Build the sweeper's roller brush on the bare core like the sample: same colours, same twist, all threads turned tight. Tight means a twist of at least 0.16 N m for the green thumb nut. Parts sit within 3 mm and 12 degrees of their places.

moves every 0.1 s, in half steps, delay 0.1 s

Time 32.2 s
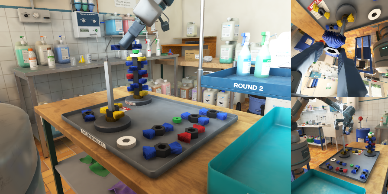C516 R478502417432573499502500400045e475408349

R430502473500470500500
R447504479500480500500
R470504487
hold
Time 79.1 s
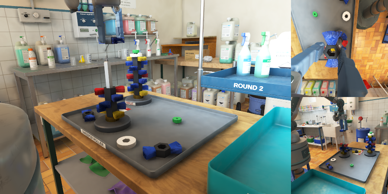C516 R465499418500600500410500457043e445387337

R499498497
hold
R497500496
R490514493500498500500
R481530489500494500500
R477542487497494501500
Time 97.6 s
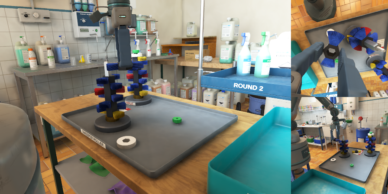C516 R480515400501600499477501597045e453388335

R444436565
R445440565
R453448557
R465462541
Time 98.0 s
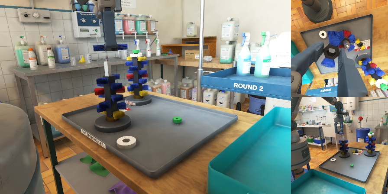C516 R469503414500600500477500597045e447387336

R482476524
R494488509
hold
hold
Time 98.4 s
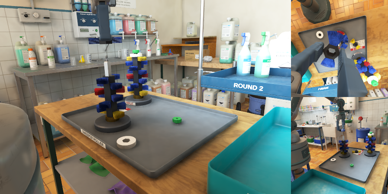C516 R465499419500600500477500597045e445388338

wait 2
R501498496
R503498497
R503498497
hold
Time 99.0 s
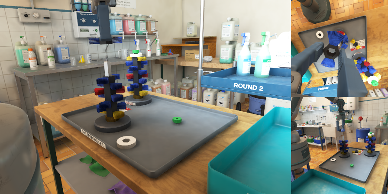C516 R465499419500600500477500597045e445388337

hold
R496514507
R492532517
R493544521
R493544519502498500500
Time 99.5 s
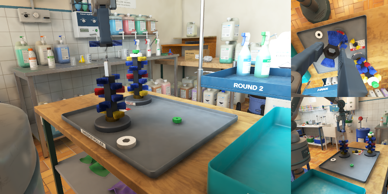C516 R465502420500600500477500597045e445390340

R496542509
R498538500
R501530496
R502522499
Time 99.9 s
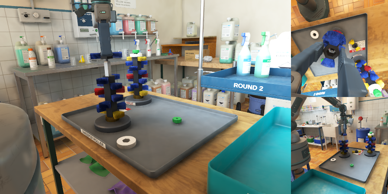C516 R464512423500600501476499597045e446393346

R500520498
R501526496
R501538496
R501546496
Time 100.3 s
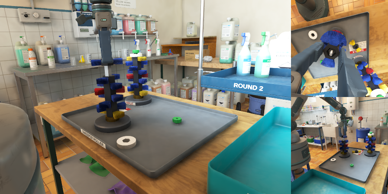C516 R464517423500600501476499597045e446395348

R501542496
R501526496
R501510496
hold
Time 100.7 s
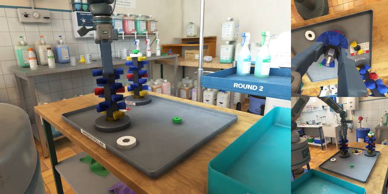C516 R464526423500600501476499597045e447399352

hold
R501502496500500500513
hold
hold
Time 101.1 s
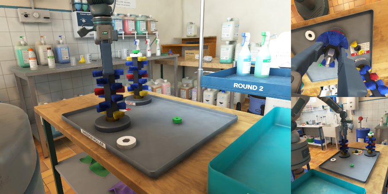C516 R464526423500600500476500597051e447399352

hold
R500486498
R500468502
R501452504
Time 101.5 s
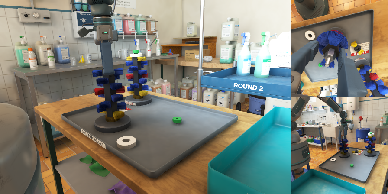C516 R464526423500600500476500597058e447399352

R503450505500498500500
R512460511500492500500
R524478520500482500500
R535494530500474500500
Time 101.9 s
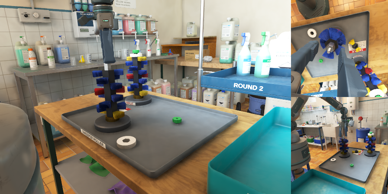C516 R465516426500600501472499596058e447397349

R542500540500468500500
R538506546500466500500
R533514550500464500500
R521528554501464498500
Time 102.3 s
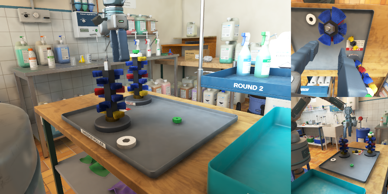C516 R473517435499600500451500587058e451402355

R507544558501464498500
R489560558503464500500
R470570553503464500500
R458574546501464499500
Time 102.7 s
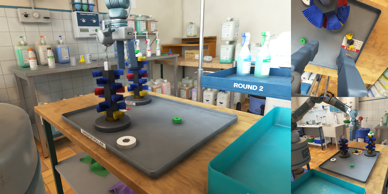C516 R474528447499600500430500571058e453415365

R448576541501464499500
R444574536502466499500
R444570531503466500500
R451558524501472502500
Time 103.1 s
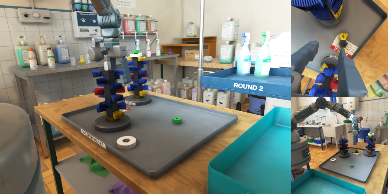C516 R463544456500600499414501551058e449429374

R461542517501478502500
R478524509502488499500
R490508502502494499500
hold
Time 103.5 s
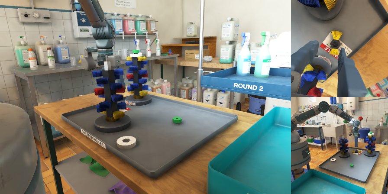C516 R456552459500600500408500539058e445437379

hold
hold
hold
R499518498500500500497
R497542499
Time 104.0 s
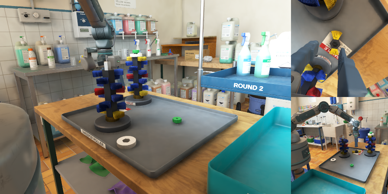C516 R456552459500600500408500539058e445437379

R496564500
R494566502
R497558499
R499542498
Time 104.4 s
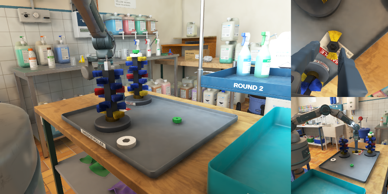C516 R455564460500600499408500539055e444446381

R501530497
R501522497
hold
R501500497
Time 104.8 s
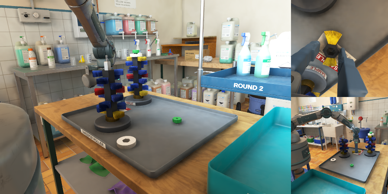C516 R455572460500600499408500539055e444452383

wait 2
R501496497500500500460
R501496497500500500460
R501496497500500500460
hold
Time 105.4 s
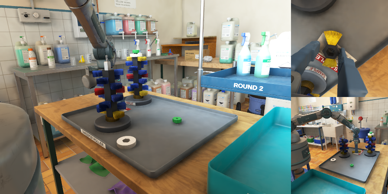C516 R455572460500600500408500539055e444452383

R499498498501500502460
R499498498501500502490
R501484497500500500490
R501464497500500500490
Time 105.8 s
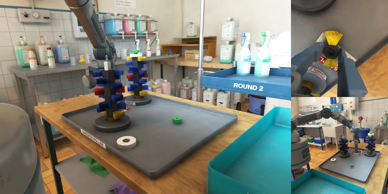C516 R455572460500600500408500539044e445452383

R502436495502496499500
R507416491500488500500
R514402486500478500500
R519400482500470500500
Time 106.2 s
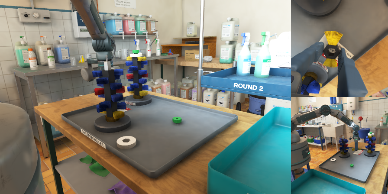C516 R455564460500600500407500537044e444443381

R520400477500466500500
R518402475498464501500
R517404470498464498500
R518408466498464498500
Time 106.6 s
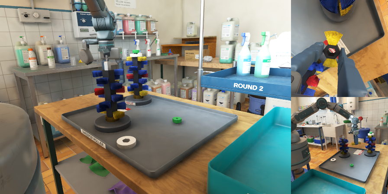C516 R459542456500600501401499513044e446428374

R516410459498466500500
R514414452500466500500
R512420441500464500500
R509426429498464500500
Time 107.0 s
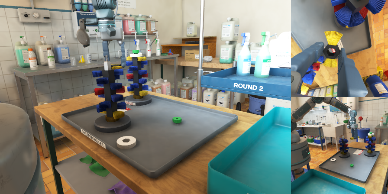C516 R462523449500600500401500487044e447413365

R508432420498464500500
R508436417498466499500
R506440415498466499500
R505444415498466499500
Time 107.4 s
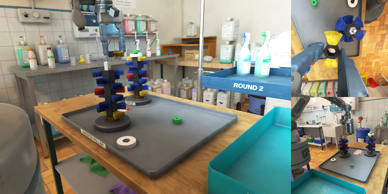C516 R464509433500600501408500462044e446398351

R505454427498472499500
R504466445498480499500
R503480466497488501500
R501492484
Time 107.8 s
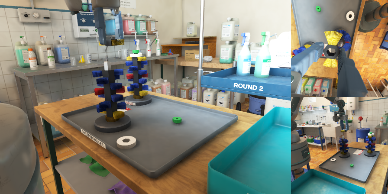C516 R465500419500600501417500444044e445388338

hold
hold
hold
R490512493
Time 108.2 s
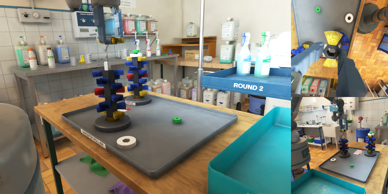C516 R465499417500600499418499442044e445387337

R484530488500498500500
R480542486
R484542488
R490540490
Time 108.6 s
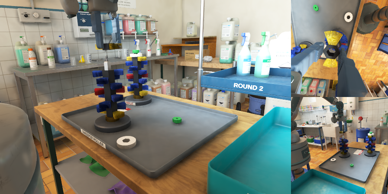C516 R462505416500600499419499441044e444388338

R496538495
R500530497
R501520498
R500514497500500500500
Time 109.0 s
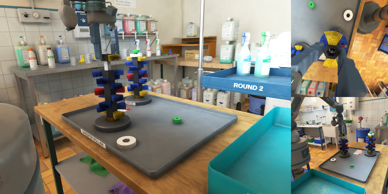C516 R461513415500600499419499441044e444390341

R500516497
R501520498
R501518498
R501518498
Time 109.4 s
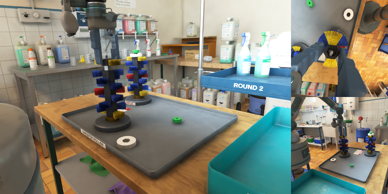C516 R461516415500600499419499441044e445392343

R501516498
R501510498
hold
hold
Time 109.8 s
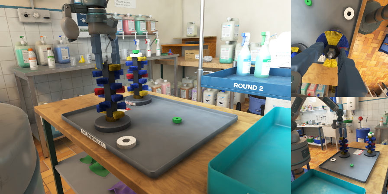C516 R461520415500600499419499442044e445393345

R501498498500500500523
hold
hold
hold
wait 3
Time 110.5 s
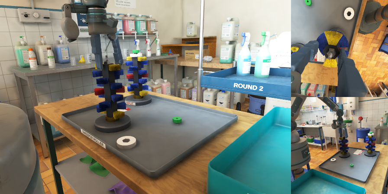C516 R461520415500600499419499442067e445393345

hold
R500488497
R496470495
R496454492
R498450489
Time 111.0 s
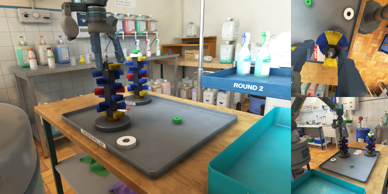C516 R460518415500600499419499442067e445392344

R504458481500506500500
R511472468500514500500
R519484452500522500500
R525490440500530500500
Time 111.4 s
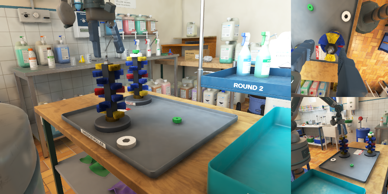C516 R461510411500600499416499445067e444388337

R526502436500534500500
R525516443500532500500
R524538451500532500500
R522560459500532500500
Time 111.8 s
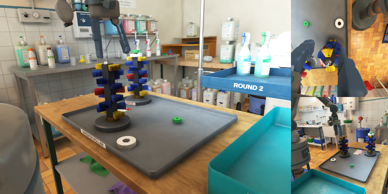C516 R466511399500600500406499465067e445384330

R520578462500534500500
R519584464500536500500
R520588465500536500500
R520590466500536498500
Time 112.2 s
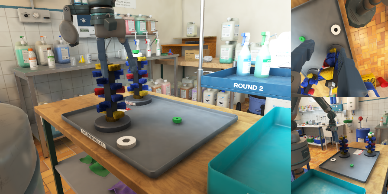C516 R470526392499600500401499489067e450387335

R519592469500534498500
R517590470502534498500
R516576473502528500500
R511554480502520500500
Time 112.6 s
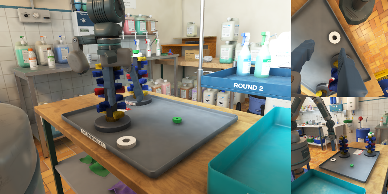C516 R474545385500600499401500514067e457396345

R506530489500512500500
R501512494
hold
hold
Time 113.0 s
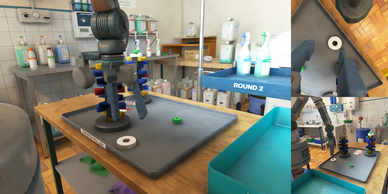C516 R476553383499600500403500525067e461401349

hold
R500498498
R498510499500500502500
R494530500501502506500
R489550499502502510500
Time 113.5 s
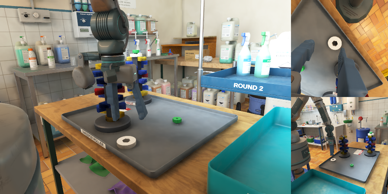C516 R476554383500600500403500524067e461401350

R489564499505500511500
R492562500504500509500
R496552499
R498536499
